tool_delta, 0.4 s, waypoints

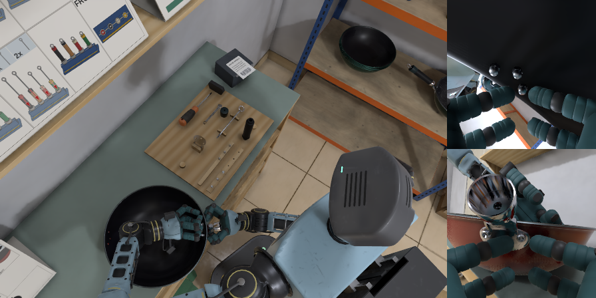R 16 1029 257, -93 -31 -19, -16 -11 98, 13, tips 19 -14 109, 19 15 109, -19 14 109, -19 -15 109. L 25 995 269, 93 19 30, -35 63 69, 11, tips 19 14 109, 19 -14 109, -19 -14 109, -19 14 109. Base. Camera 1090, 8 88 46, 100 -9 0

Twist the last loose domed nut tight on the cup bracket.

R499499494500500499501t500500500i500499500m500499500r500500500 L500509486483499449501t500500500i500500500m500500500r500500500 B500500500
